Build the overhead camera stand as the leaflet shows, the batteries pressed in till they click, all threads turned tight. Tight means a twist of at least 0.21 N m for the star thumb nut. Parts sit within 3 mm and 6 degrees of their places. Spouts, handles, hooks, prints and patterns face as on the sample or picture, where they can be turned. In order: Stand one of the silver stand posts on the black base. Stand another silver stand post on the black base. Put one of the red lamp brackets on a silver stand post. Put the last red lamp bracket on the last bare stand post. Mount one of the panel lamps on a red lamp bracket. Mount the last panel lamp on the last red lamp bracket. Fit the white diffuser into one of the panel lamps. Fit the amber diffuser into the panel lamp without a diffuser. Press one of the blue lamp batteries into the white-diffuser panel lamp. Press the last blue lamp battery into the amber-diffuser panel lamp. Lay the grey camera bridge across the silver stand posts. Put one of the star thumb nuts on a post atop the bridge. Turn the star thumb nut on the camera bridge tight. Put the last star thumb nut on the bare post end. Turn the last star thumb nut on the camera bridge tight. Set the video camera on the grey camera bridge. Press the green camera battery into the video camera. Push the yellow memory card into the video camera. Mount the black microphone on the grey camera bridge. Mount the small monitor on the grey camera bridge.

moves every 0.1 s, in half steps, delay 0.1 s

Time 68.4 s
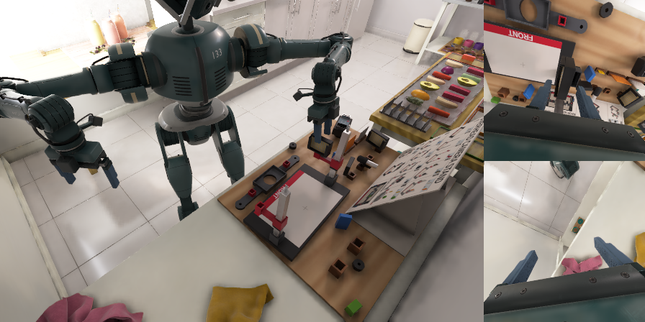C545 R407636363500600500599500488110e346596403 L572644420514598486570500572048e594601495

L516472514499476506500
L540492521499456510500
L559508528498436512500
L572518534498422512500
L580520537498414512500
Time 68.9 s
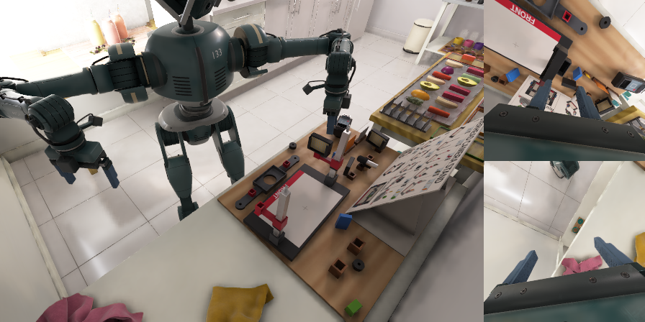C545 R407636363500600500599500488110e346596403 L582640426511599491537505593048e594600500

L582522539500412512500
L582520537500410512500
L582520537503412508500
L582520537505412507500
L582520537505410505500
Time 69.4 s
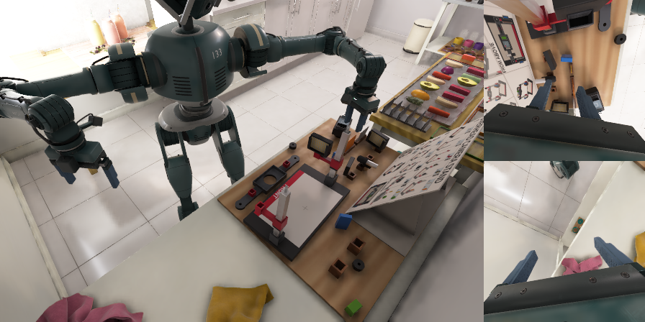C545 R407636363500600500599500488110e346596403 L606646437503600500447502585048e592602510

L582520537505410505500
L580520537508410503500
L580522537510412501500
L582526537510412499500
Re502500500 L582528537510412497500e506500471
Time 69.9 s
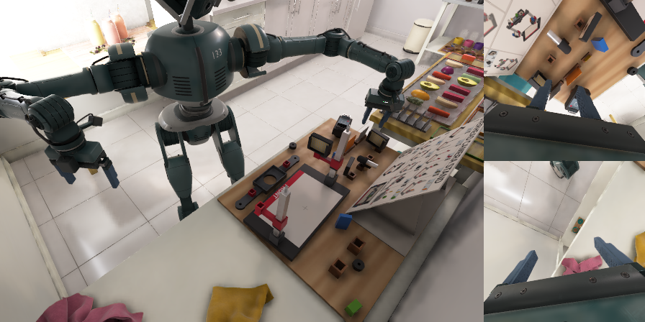C545 R407636363500600500599500488110e346596403 L627652446497600507403495523048e592602508

Re502500500 L576532534513416496500e507500463
L573536530513422496500e510504457
L557544526511438495500e505508460
L538546519507458495500
L519540512504478497500
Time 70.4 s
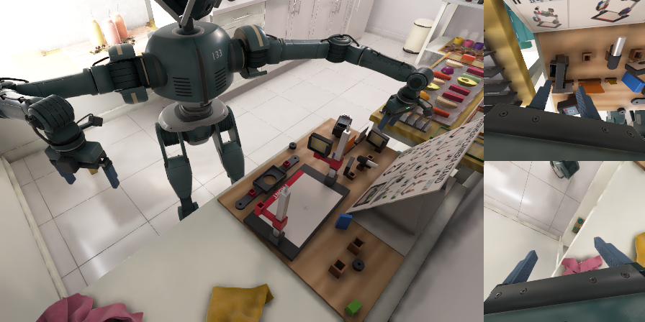C545 R407636363500600500599500488110e346596403 L645662455492599513411498454048e594604498

L507528507
L502514502
hold
L498500500500500500500
hold
L500500500
hold
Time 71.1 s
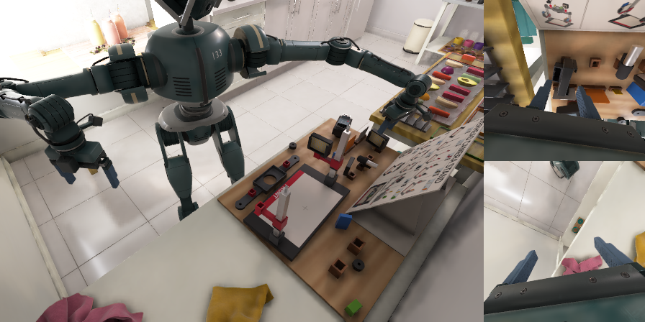C545 R407636363500600500599500488110e346596403 L647667457492599514414500449048e594605496

hold
L498514502
L496530503
L497538506
L497538506
L498532504
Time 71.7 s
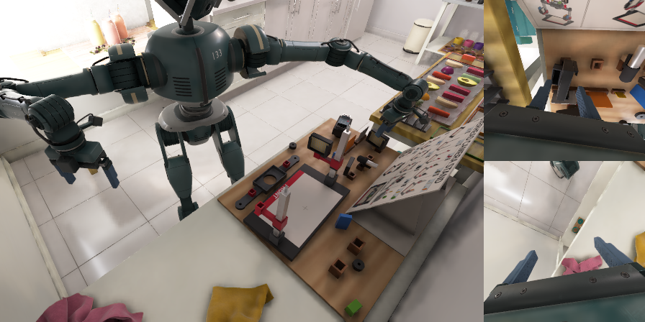C545 R407636363500600500599500488110e346596403 L646672457492599514414500449048e594606497

L498526504
L498514502
hold
L500500500
hold
hold
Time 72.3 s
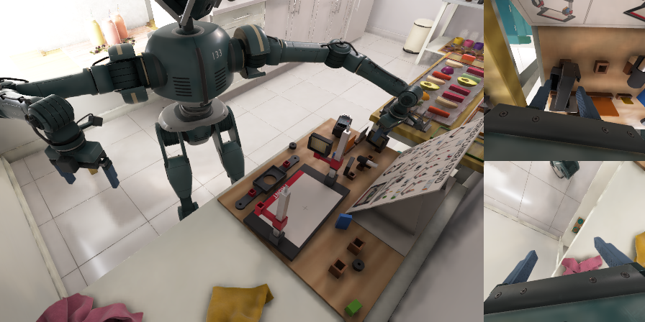C545 R407636363500600500599500488110e346596403 L646678458492599514414500449048e594608497

L502500500500500500466
hold
hold
hold
hold
hold
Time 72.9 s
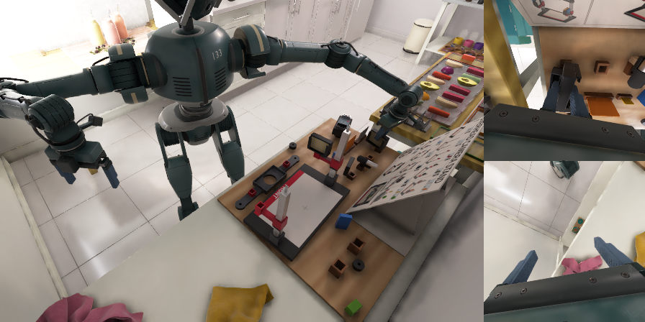C545 R407636363500600500599500488110e346596403 L646678458492599514414500449020e594608496

hold
L498500500500500500494
hold
L500500500
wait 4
L500486500
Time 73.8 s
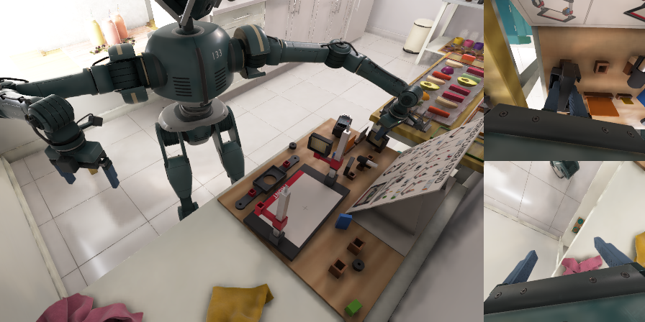C545 R407636363500600500599500488110e346596403 L646678458492599514414500449019e594608497

L502470498
L500456498
L492448497498504500500
L469442490496516501500
L447438477494530503500
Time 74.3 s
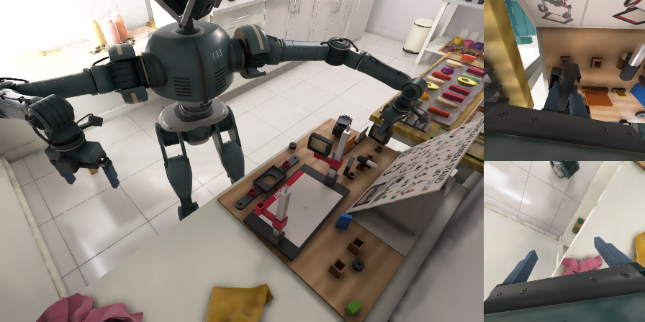C545 R407636363500600500599500488110e346596403 L645670458492599514414500450019e594606499

L426438466494542503500
L411438458494550503500
L405438455492554503500
L403438455491556505500
L405438455492556503500
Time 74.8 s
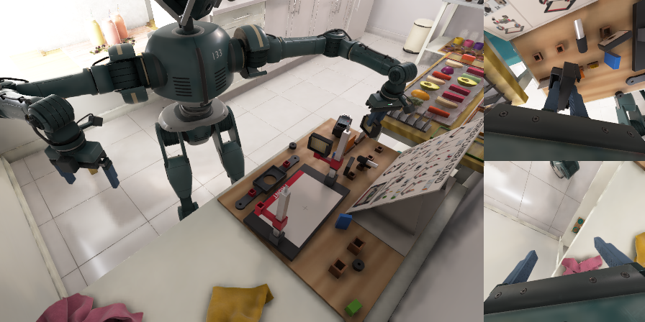C545 R407636363500600500599500488110e346596403 L625652448496599510401497488019e592603509

L403438455492556503500
L403438455494556501500
Re502500500 L401438453494558501500e506486469
L401438451494558501500e507482459
L401442451494558499500e507478446
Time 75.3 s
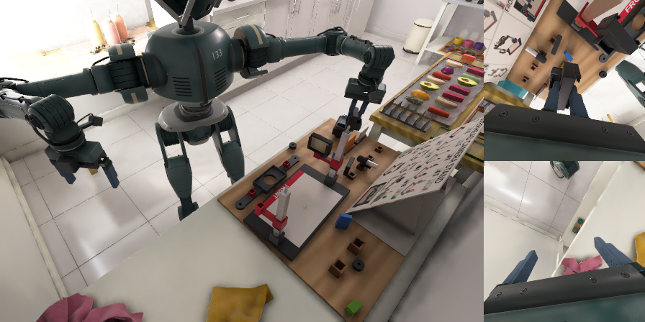C545 R407636363500600500599500488110e346596403 L599636436499600504408497540019e593601505

L401452443494560497500e507478432
L403466437494562497500
L404482429496566498500
L407496421497568496500
L410512416497568494500
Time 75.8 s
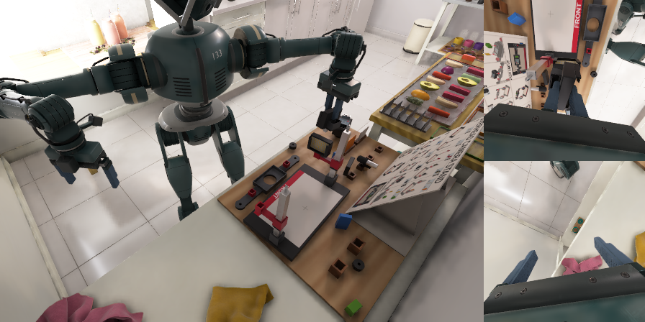C545 R407636363500600500599500488110e346596403 L572624420503600499446503584019e594595487

L416524415497566494500
L419530411497566494500
L421530411497564492500e464496403
L421530413497566490500
L421530413497566490500
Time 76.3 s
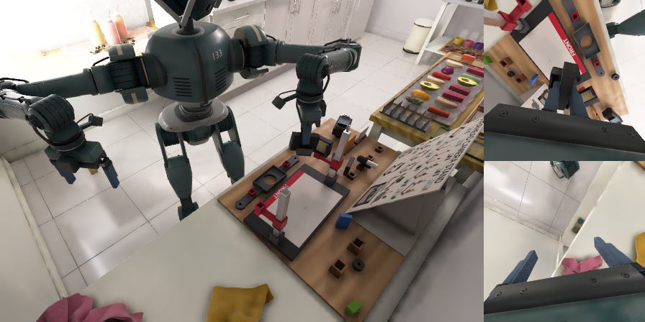C545 R407636363500600500599500488110e346596403 L549630396508599493507506600019e587594458

L423532413499562490500
L428530418500558488500
L440526432499550490500
L456526448501538492500
L476524469501522496500
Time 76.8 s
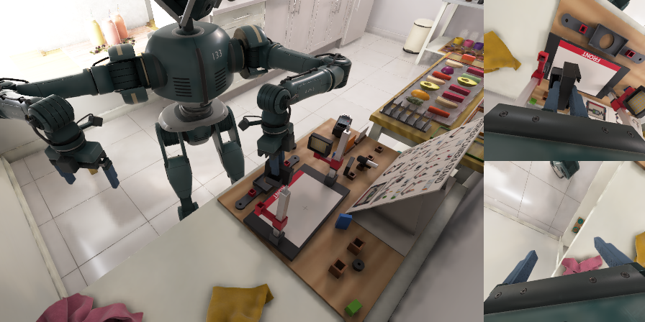C545 R407636363500600500599500488110e346596403 L527639373513598487563502577019e570596433

L490520487498510498500
L499510496
hold
hold
hold
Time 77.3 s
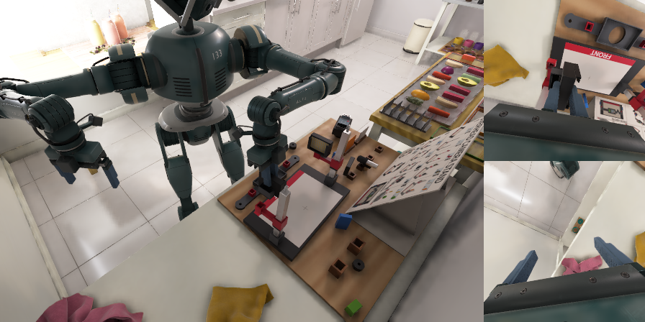C545 R407636363500600500599500488110e346597403 L525643370514598486569501572019e568597432

L500500500
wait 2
L493502493
L486504486e485494488
L477504479
L473502474502500500500
L477504479
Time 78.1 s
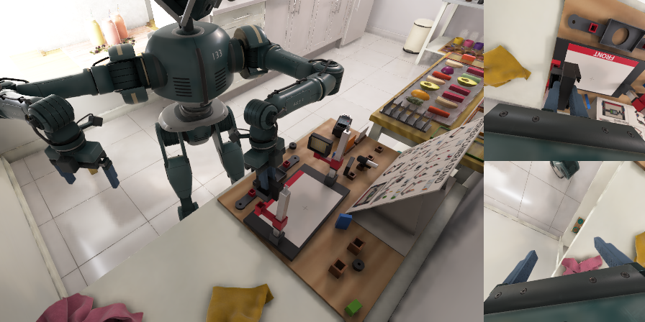C545 R407636363500600500599500488110e346597403 L522643367514598486569501573019e565597429

L482504484
L489504489
L493506495
L498508498
L500510500
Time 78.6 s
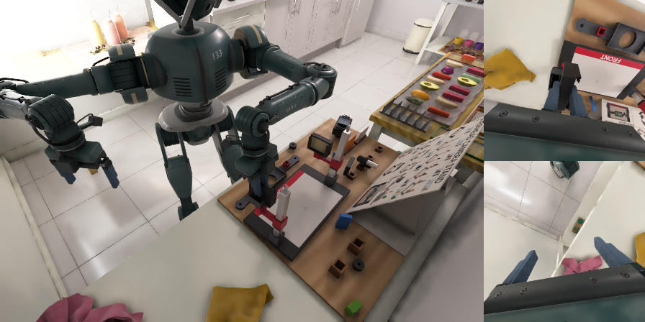C545 R407636363500600500599500488110e346597403 L518645363513598487569500573019e560597425

L502512500
L502516500
L500518500
L500518500
L500516500
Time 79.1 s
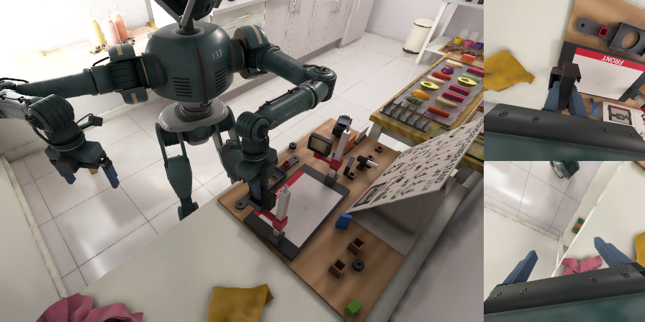C545 R407636363500600500599500488110e346597403 L518649363514598487569500573019e561600425

L500512500
hold
hold
hold
L500502500500500500514
hold
